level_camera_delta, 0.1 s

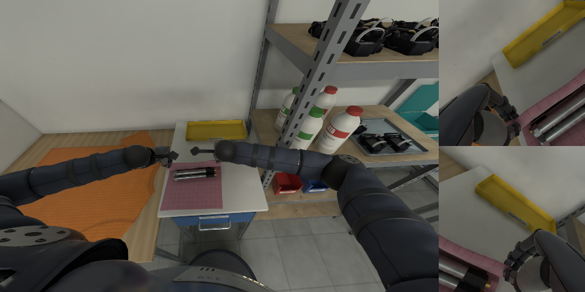R -7 555 402, -5 100 0, -3 0 100, 0, tips 15 40 123, 20 55 125, 4 54 125, -13 50 122, -28 52 109. L -223 540 368, 5 100 0, 3 0 -100, 0, tips 16 -40 123, 20 -54 125, 4 -56 124, -13 -51 121, -28 -53 110. Base. Camera 632, 0 75 66, 100 0 0

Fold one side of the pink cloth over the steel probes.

R502502483t500502499i500498500m500499500r500500500l500500500 L501508477500500500499t500498499i500501500m500500500r500500500l500499500 B500500500
